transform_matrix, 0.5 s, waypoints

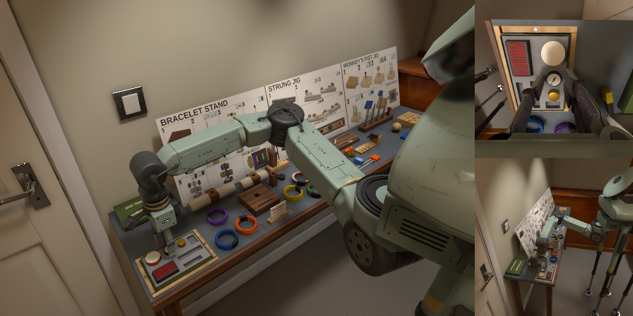R 684 196 862, 1 0 -100, 97 -23 1, 36. Base. Camera 162 450 1474, 58 -61 -54, -74 -66 -5
matrix: 0.227 0.974 0.006 0.684 0.974 -0.227 0.000 0.196 0.002 0.006 -1.000 0.862; gripper: 0.036
base: 0.000 0.000 0.000

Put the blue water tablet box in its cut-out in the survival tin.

matrix: 0.207 0.943 0.262 0.678 0.968 -0.235 0.082 0.146 0.139 0.237 -0.962 0.938; gripper: 0.040
